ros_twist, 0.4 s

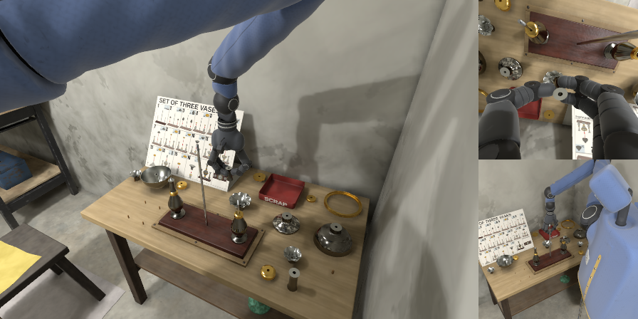R 260 -806 942, 1 0 -100, 84 55 0, 4, tips 0 -16 158, 15 8 159, -15 12 160. Base. Camera -375 -378 1493, 67 -50 -54, -61 -79 -2

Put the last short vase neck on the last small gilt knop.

twist: {linear: {x: -0.183, y: 0.055, z: 0.052}, angular: {x: -0.01, y: -0.01, z: -0.10}}
gripper: {position: 0.000}
thumb: {thumb_x: 0.000, thumb_y: 0.000, thumb_z: 0.000}
index: {index_x: 0.000, index_y: 0.000, index_z: 0.000}
middle: {middle_x: 0.000, middle_y: 0.000, middle_z: 0.000}
cmd_vel: {linear: {x: 0.000, y: 0.000}, angular: {z: 0.000}}
